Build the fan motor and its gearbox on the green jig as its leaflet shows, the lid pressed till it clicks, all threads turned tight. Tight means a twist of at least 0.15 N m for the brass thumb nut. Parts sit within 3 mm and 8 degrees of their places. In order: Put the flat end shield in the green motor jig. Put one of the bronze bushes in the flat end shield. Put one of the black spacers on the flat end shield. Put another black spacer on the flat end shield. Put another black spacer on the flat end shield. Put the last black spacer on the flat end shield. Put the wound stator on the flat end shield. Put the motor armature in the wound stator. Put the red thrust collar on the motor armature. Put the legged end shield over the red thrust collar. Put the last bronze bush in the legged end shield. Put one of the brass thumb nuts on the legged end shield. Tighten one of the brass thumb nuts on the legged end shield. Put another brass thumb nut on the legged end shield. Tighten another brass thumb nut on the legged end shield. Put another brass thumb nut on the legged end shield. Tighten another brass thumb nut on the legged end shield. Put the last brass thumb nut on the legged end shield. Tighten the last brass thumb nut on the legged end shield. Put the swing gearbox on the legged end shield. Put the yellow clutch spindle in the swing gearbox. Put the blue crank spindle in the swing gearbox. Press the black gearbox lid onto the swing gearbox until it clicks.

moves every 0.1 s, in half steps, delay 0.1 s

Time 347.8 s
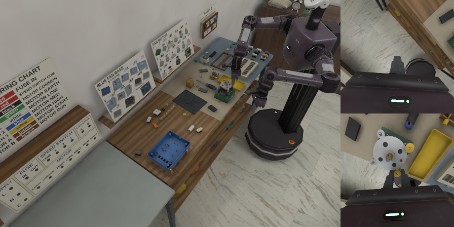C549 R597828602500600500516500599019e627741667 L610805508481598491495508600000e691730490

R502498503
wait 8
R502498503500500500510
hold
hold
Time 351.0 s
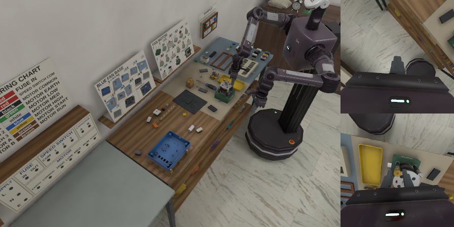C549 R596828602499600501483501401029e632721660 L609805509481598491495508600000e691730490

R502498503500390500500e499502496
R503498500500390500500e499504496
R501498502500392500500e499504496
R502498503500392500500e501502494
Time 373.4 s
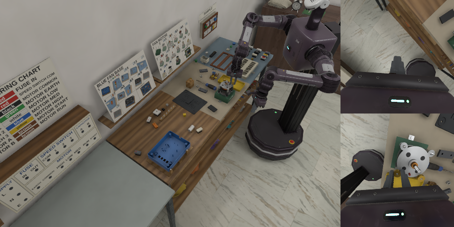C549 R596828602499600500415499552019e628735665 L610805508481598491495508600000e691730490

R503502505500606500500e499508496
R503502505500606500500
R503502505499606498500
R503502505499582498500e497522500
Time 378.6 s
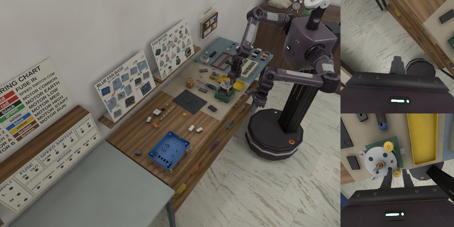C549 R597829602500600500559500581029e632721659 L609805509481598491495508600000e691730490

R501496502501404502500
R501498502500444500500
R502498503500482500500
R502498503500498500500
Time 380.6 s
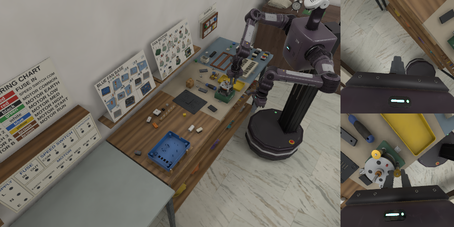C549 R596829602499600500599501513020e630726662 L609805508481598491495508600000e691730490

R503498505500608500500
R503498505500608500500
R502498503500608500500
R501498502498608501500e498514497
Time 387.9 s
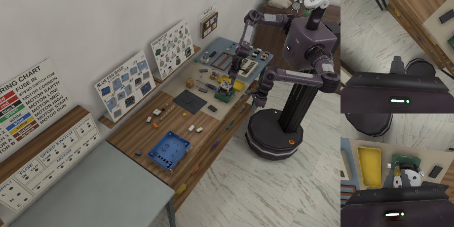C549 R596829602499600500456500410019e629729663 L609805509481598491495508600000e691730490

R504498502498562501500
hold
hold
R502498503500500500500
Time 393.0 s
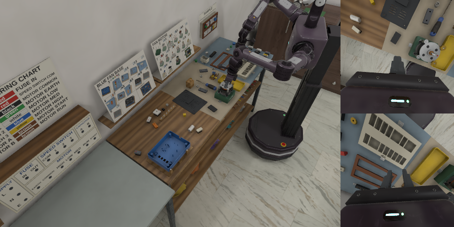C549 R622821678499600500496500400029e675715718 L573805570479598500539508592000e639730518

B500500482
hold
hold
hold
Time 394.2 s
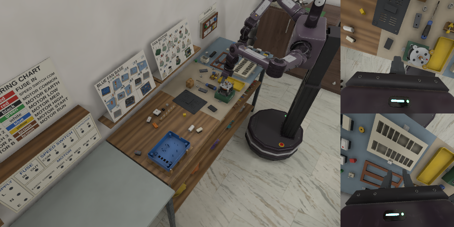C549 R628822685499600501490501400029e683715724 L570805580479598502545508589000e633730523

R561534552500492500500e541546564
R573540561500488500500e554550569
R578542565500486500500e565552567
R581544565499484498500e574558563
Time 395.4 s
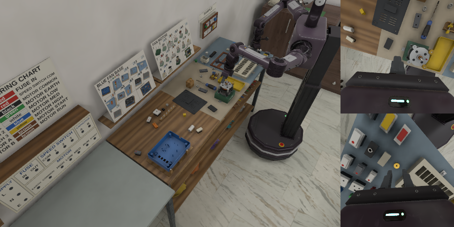C549 R664848715500600500512500401029e719744750 L571805580479598502545508589000e632730523

R502502499e494506499
hold
hold
hold
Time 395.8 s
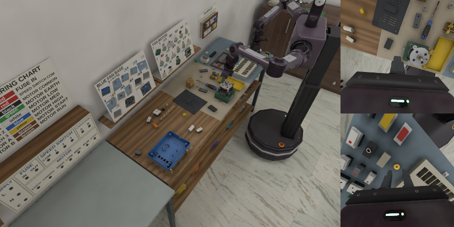C549 R664849715500600500512500401029e720745750 L571805580479598502545508589000e632730523

hold
R500500497
hold
R500498497
hold
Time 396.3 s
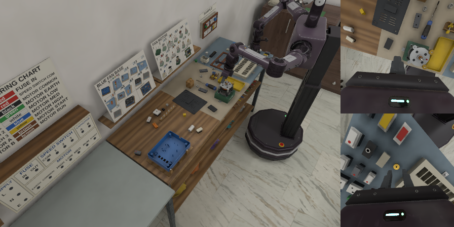C549 R664850715500600500512500401029e719745750 L571805580479598502545508589000e632730523

hold
hold
R504514502502498499500
R506530505
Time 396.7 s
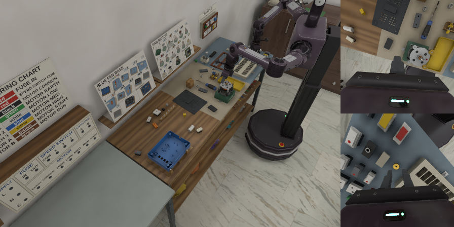C549 R664851715500600500513500401029e718745750 L571805580479598502545508589000e632730523

R508540504
R507542503
R504534502
R503522500
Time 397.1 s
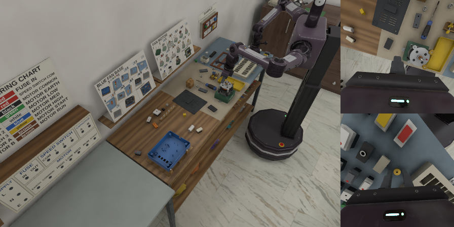C549 R664858716501600500513500401029e717748749 L571805580479598502545508589000e632730523

R502512499
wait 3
R503498500500500500471
hold
hold
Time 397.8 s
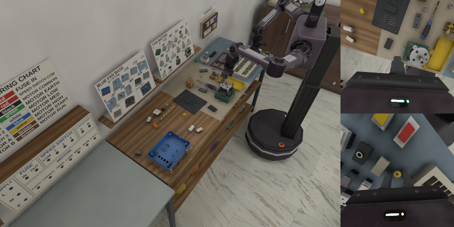C549 R664861716500600500513500401029e716749749 L571805580479598502545508589000e633730523

hold
hold
hold
R502490499
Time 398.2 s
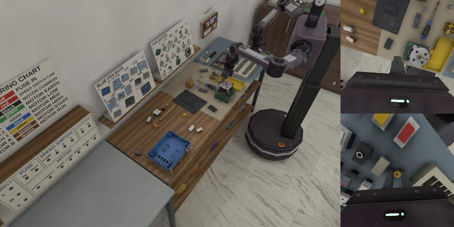C549 R664861716500600500513500401020e716749749 L571805580479598502545508589000e633730523

R502476499
R500454500501498502500
R498428497500494500500
R494410492500488500500
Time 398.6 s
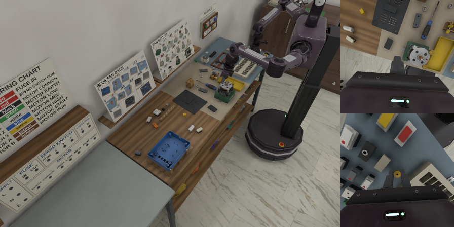C549 R664851716500600500515500401020e719746750 L571805580479598502545508589000e633730523

R488400486500482500500e500460497
R479400478500478500500e487456495
R471404469500476497500e465454488
R468418466500478497500e457446484
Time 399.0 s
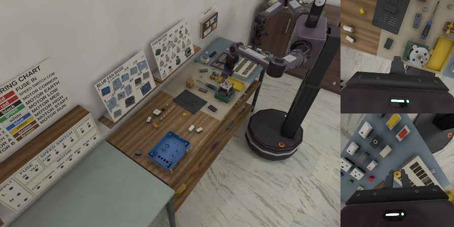C549 R659830711500600501530501405020e718737749 L571805580479598502545508589000e632730523

R468436466500484500500e459448480
R475454471500490500500e464456481
R483470480e475466486
R492484489e483480490
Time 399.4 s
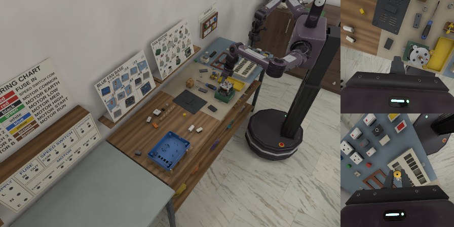C549 R653819705500600501538501408020e711727745 L570805580479598502545508589000e633730523

R498494497e492492496
hold
hold
hold
hold
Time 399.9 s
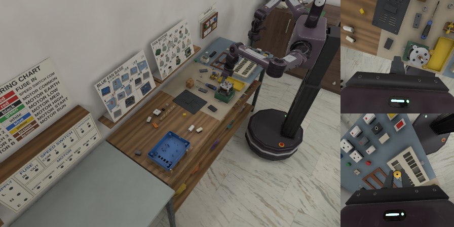C549 R653818705500600501538501408020e710726745 L571805580479598502545508589000e633730523

hold
B502505503
B506515508
B510526513
R496498491 B513535518
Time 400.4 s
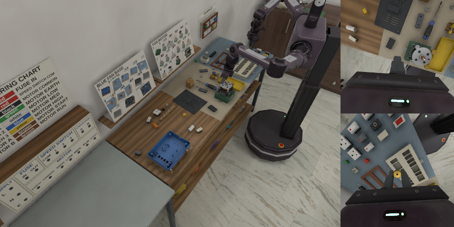C549 R647818700500600500540500408020e703726740 L568804573479598501543509590000e630730517

B516544523
B519551527
B521555529
B522558530
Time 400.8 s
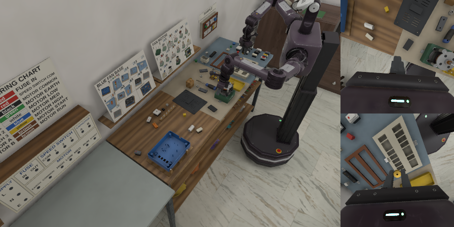C549 R625818675500600501547501412020e678726721 L555805543479598499536508593000e623730493

B522559531
B521558531
B520556529
B519551527
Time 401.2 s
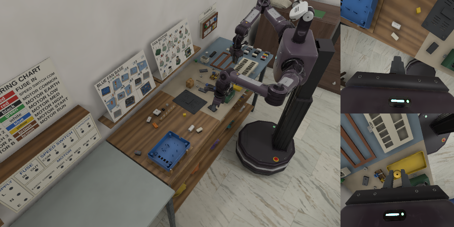C549 R601818645500600501555501417020e650726695 L545805507480598498527508596000e617730463

B517544523
B514536519
R503500508498500501500 B510527514
R505500507 B506517509
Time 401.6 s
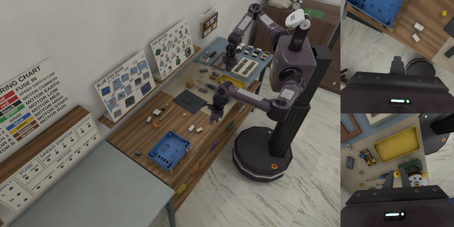C549 R588818624500600501560501420020e634726678 L540805483480598497521508597000e614730444

hold
hold
hold
hold
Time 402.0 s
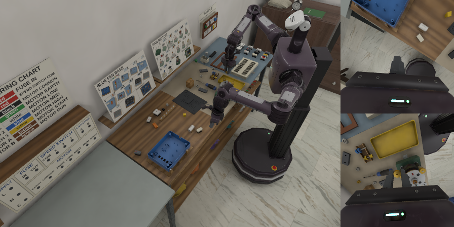C549 R588818623500600500561500420020e633726677 L540805482479598496521508597000e614730442

hold
hold
hold
hold
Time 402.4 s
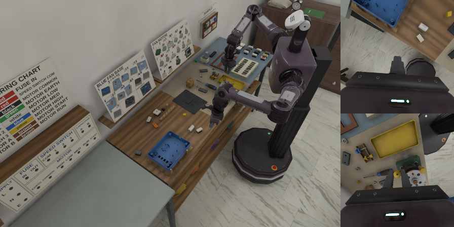C549 R587818623500600501561501421020e632726676 L540805481480598496521508597000e614730442

hold
hold
R494498487
R484494470
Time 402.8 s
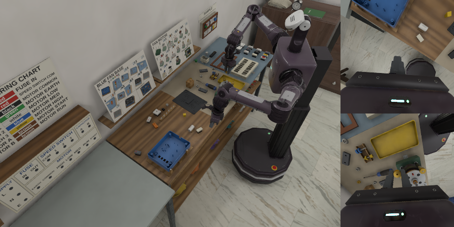C549 R586818622500600500561501420020e631726676 L540805481480598496521508597000e614730442

R469490449
R459488431
R453488423
R455490426
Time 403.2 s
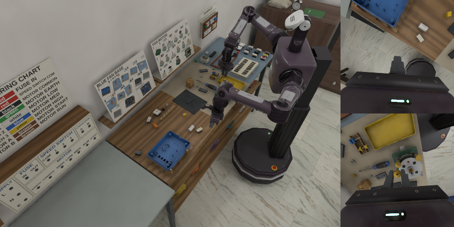C549 R579816610500600501561501420020e623724668 L540805481480598496521508597000e614730442

R467504443
R481518462
R491524484e481508477
R499522498
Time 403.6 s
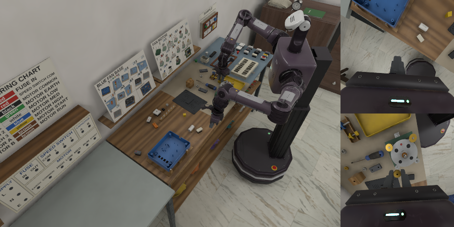C549 R572818599500600501561501421020e612725657 L540805481480598496521508597000e614730442

R501512502
hold
hold
hold
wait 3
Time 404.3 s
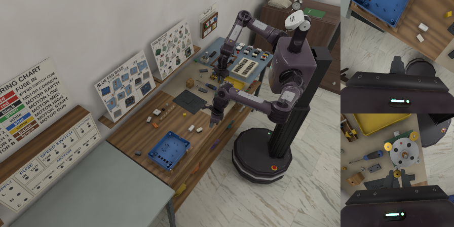C549 R571821599500600501561501420020e611725656 L540805481480598496521508597000e614730442

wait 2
R502504503
R502508503
R502510503
R504510502
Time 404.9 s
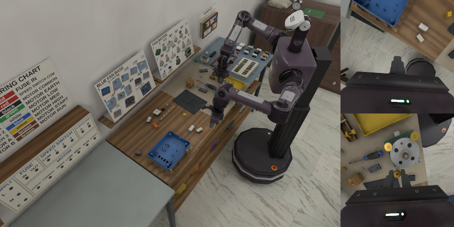C549 R571822599500600501561501420020e611726656 L540805481480598496521508597000e614730442

R504510502
R502510503
R502510503
R502510503
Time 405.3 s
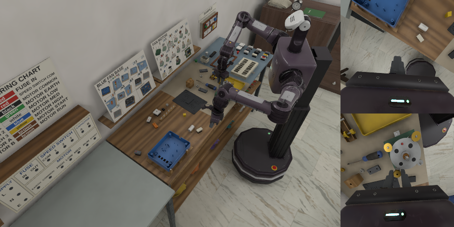C549 R571825599500600501561501420020e610728656 L540805481480598496521508597000e614730442

R503510500
R503498500
hold
hold
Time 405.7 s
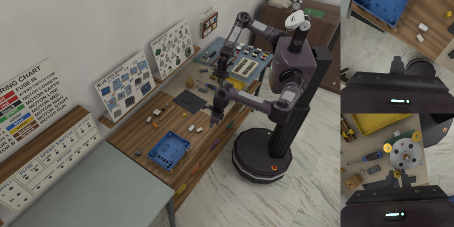C549 R571825599500600501561501421020e610728656 L540805481480598496521508597000e614730442

hold
hold
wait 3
R503496500
R503498500
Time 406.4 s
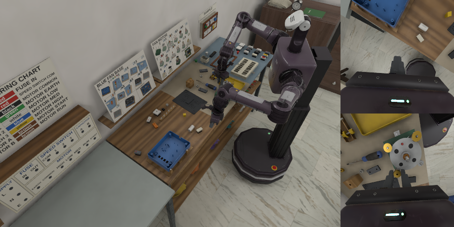C549 R571825599500600501561501420020e610728656 L540805481480598496521508597000e614730442

R503504500
R502510503
R502512503
R502510503
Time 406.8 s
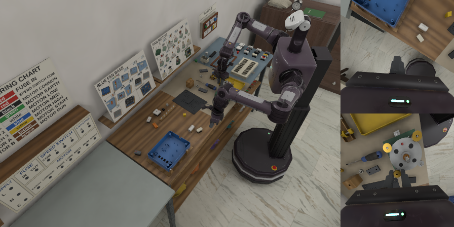C549 R571827599500600501561500421020e610728656 L540805481480598496521508597000e614730442

R501510502
R502508503
R502498503
hold
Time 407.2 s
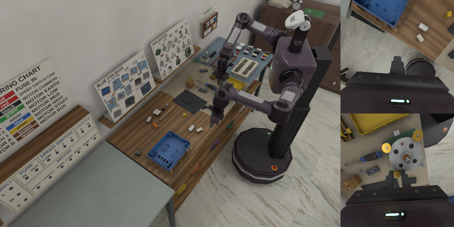C549 R571828599500600500561500421020e610729656 L540805481480598496521508597000e614730442

hold
hold
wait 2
R502498503500544500500
R502498503500586500500
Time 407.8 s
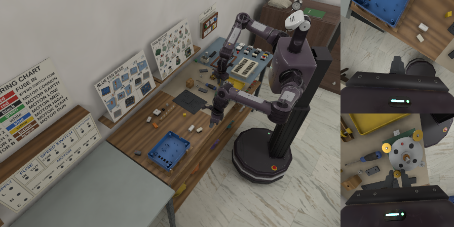C549 R571828599500600500550500413020e610730656 L540805481480598496521508597000e614730442

R502498503500598500500
R502498503500600500500e498500497
R502498503500600500500e497492492
R501498504500600500500e498500497
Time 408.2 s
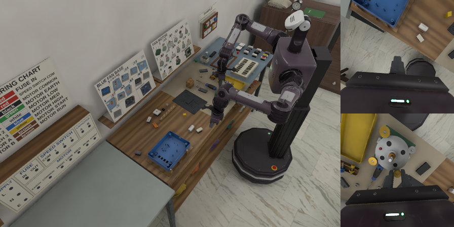C549 R572828599500600500486500401020e610732657 L540805481480598496521508597000e614730442

R502498506500600500500e499498498
R502498506500600500500
R502498506500600500500e498504497
R502498506500600500500e498494494
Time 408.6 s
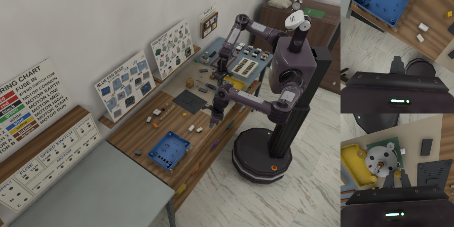C549 R571828599500600499417500445020e610732657 L540805481480598496521508597000e614730442

R503498508500600500500
R503498508500602500500e498506497
R503498508502602499500e496494491
R505498507502600499500e497498495
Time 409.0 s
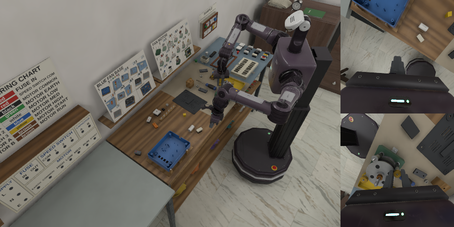C549 R571828599500600499400500508020e610733657 L540805481480598496521508597000e614730442

R505498507502600499500e497498495
R505498507502600499500e496494491
R505498507502600499500e497502495
R505498507502600499500e497500495
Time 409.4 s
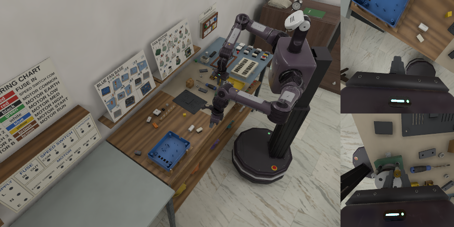C549 R571828599499600500441500581020e610732657 L540805481480598496521508597000e614731442

R506498505500600500500e497498495
R506498505500596500500e497506500
R506498505499574498500e497512500
R506498505500550497500
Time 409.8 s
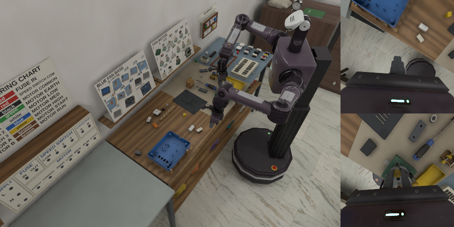C549 R571828599499600500504500600020e610733657 L540805481480598496521508597000e614730442

R506498505502538499500
R506498505500536500500e498526504
R505498504499532498500e498566511
R503498505499522498500e499580508
